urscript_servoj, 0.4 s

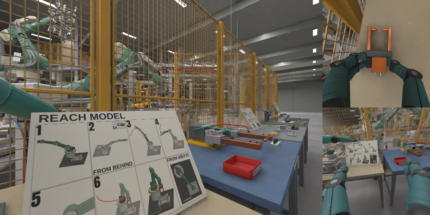R joints 15 42 42 109 -65 84 -132, 407 -351 285, 51 85 -11, 85 -52 -4, 126, tips 0 -75 146, 12 74 147, -12 74 147. L joints 81 60 -106 24 144 -57 41, 614 562 26, 32 -9 -94, -30 -96 -1, 39, tips 0 28 145, 12 -29 146, -12 -28 146. Torso joints 472. Base. Head 20 0. Camera 192 31 276, 94 34 0, 34 -94 0
servoj([0.2594, 0.7282, 0.7246, 1.9000, -1.1342, 1.4697, -2.3055]) # right
rq_move(0) # right
set_thumb([0.000, -0.075, 0.146]) # right
set_index([0.012, 0.074, 0.147]) # right
set_middle([-0.012, 0.074, 0.147]) # right
servoj([1.4120, 1.0472, -1.8497, 0.4162, 2.5082, -1.0011, 0.7219]) # left
rq_move(176) # left
set_thumb([0.000, 0.028, 0.145]) # left
set_index([0.012, -0.029, 0.146]) # left
set_middle([-0.012, -0.028, 0.146]) # left
set_torso([0.472])
set_base([0.000, 0.000, 0.0000])
set_head([0.3486, -0.0004])

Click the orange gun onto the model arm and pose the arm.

servoj([1.5668, 1.1819, -1.8721, 0.6063, 2.3917, -1.0341, 0.8043]) # left
rq_move(206) # left
set_thumb([0.000, -0.006, 0.130]) # left
set_index([0.012, -0.001, 0.137]) # left
set_middle([-0.012, 0.000, 0.136]) # left
set_base([0.000, 0.000, 0.0003])
